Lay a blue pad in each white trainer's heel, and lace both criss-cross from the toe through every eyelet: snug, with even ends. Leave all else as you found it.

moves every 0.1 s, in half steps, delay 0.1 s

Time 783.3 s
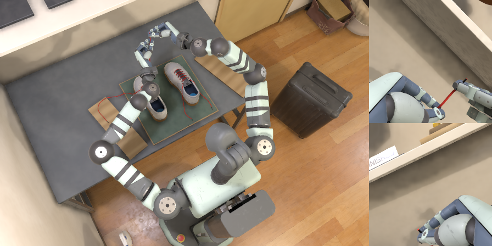C569 R486753433404526489488500599000t510535606i514543605m505537557r492535550e591776405 L486764433547486587588500453000t513466605i514455606m506463562r492466556e446779322

hold
Lt500494498m500500497
Li501506498m500500497r500500498
Lr500500498
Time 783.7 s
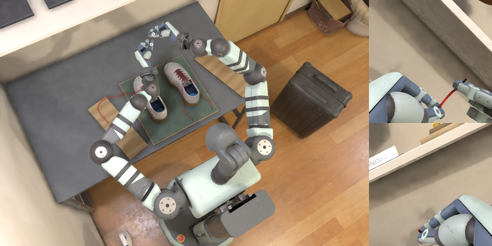C569 R486753433404526489488500599000t510535606i514543605m505537557r492535550e591776405 L486764433547486587588500453000t513465605i514456606m506463559r492466553e446779322

Lt500494498i501506498m500500498
Lr500499498
Lm500500499
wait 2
R508498499m500499501r500500501
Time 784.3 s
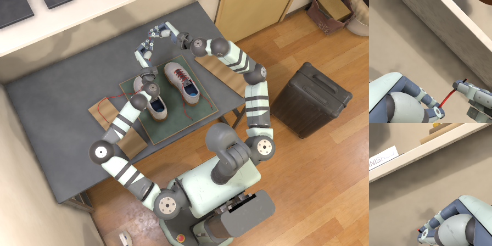C569 R486753433404526489488500599000t510535606i514543605m505537557r492535550e591776405 L486764433547486587588500453000t513465604i514457605m506463556r492465550e446779322

R517494498t502503499i500498499m500499502r500500502
R526492500t502494499i499507500m500499504r500499504
R530492501500498500500t503489499i499511500m500500505r500499504e527496499 L500500497
R536502504507492498500t503489499i499511500 L485504496497500503500
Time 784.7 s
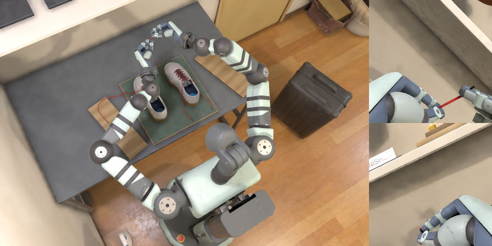C569 R489753433404526489488500599000t511533605i514546605m505536560r492534553e593776405 L486764433547486587588500453000t513465604i514457605m506463556r492465550e446778322

R538518508515486494500 L465506495495502506500
R528534510519480492500t500497500i500503500r500500501 L436512496491504511500
R517542511522476492500 L410520496489506517500
R511548509525476492500 L393524495486506520500
